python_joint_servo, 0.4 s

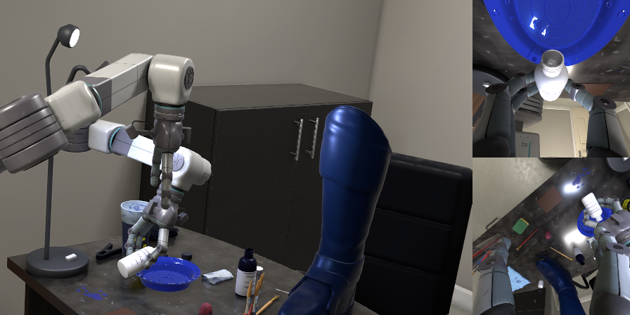R joints 147 27 -99 90 122 -98 -27, 637 -97 292, 0 0 -100, 0 100 0, 126, tips 0 -75 146, 12 74 147, -12 74 147. L joints 115 27 -98 70 -62 93 -16, 618 65 76, -35 -18 -92, 51 -86 -3, 37, tips 0 27 145, 12 -27 146, -12 -27 147. Torso joints 93. Camera 490 -1505 730, 20 95 -24, 98 -18 11
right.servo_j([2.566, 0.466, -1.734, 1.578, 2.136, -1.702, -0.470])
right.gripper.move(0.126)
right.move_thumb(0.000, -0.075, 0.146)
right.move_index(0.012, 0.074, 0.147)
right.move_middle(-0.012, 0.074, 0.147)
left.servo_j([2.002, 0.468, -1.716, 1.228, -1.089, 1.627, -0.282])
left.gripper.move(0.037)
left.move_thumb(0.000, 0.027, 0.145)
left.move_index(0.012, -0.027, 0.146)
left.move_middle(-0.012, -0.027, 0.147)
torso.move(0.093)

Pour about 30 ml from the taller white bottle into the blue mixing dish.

left.servo_j([1.974, 0.454, -1.707, 1.175, -1.045, 1.662, -0.315])
left.gripper.move(0.022)
left.move_thumb(0.000, 0.016, 0.142)
left.move_index(0.012, -0.018, 0.145)
left.move_middle(-0.012, -0.018, 0.145)
